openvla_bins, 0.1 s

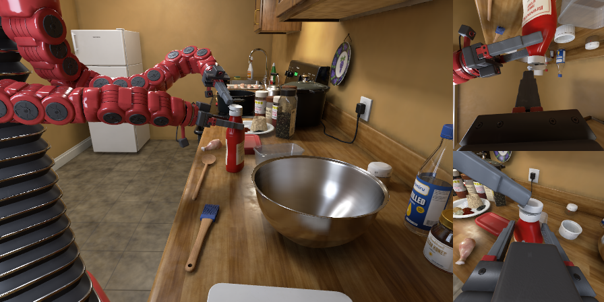R 24 -84 820, 85 11 51, 46 32 -83, 57. L 6 -154 803, 35 70 -62, 89 -5 45, 0. Camera 374, 0 -93 -37

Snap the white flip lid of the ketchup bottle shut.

128 128 128 128 128 128 170 128 130 129 128 128 128 0
